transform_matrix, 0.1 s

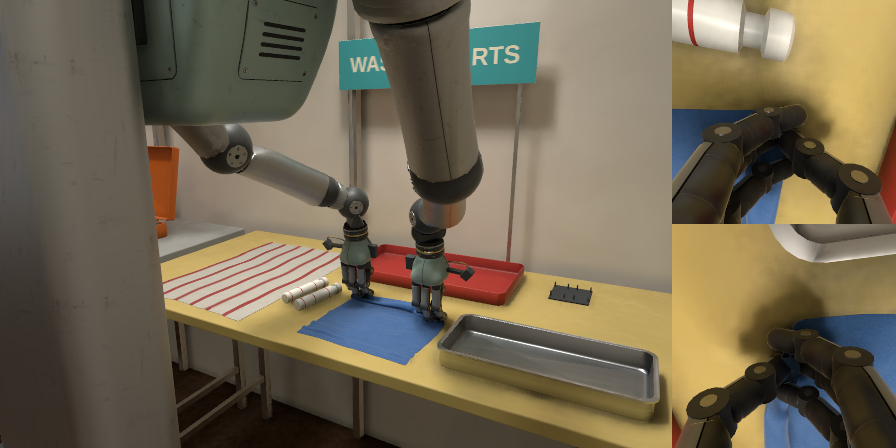R 638 -41 824, 18 0 -98, -98 0 -18, 0, tips 0 -4 144, 23 -2 144, 0 13 148, -23 -2 144. L 669 165 822, 17 0 -99, 99 0 17, 0, tips 0 5 145, 23 6 143, 0 -11 149, -23 4 143. Base. Camera -307 -439 1281, 80 56 -24, 57 -82 -2
right matrix: 0.003 -0.984 0.178 0.638 -1.000 -0.004 -0.004 -0.041 0.005 -0.178 -0.984 0.824; gripper: 0.000; thumb: 0.000 -0.004 0.144; index: 0.023 -0.002 0.144; middle: 0.000 0.013 0.148; ring: -0.023 -0.002 0.144
left matrix: -0.003 0.986 0.167 0.669 1.000 0.003 -0.002 0.165 -0.002 0.167 -0.986 0.822; gripper: 0.000; thumb: 0.000 0.005 0.145; index: 0.023 0.006 0.143; middle: 0.000 -0.011 0.149; ring: -0.023 0.004 0.143
base: 0.000 0.000 0.000

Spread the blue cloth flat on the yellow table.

right matrix: 0.004 -0.984 0.179 0.652 -1.000 -0.004 -0.004 -0.042 0.005 -0.179 -0.984 0.824; thumb: 0.000 0.007 0.138; index: 0.023 -0.003 0.144; middle: 0.000 0.002 0.144
left matrix: -0.003 0.986 0.169 0.683 1.000 0.003 0.000 0.165 -0.001 0.169 -0.986 0.822; gripper: 0.001; thumb: 0.000 -0.008 0.138; index: 0.023 0.007 0.143; middle: 0.000 0.003 0.143
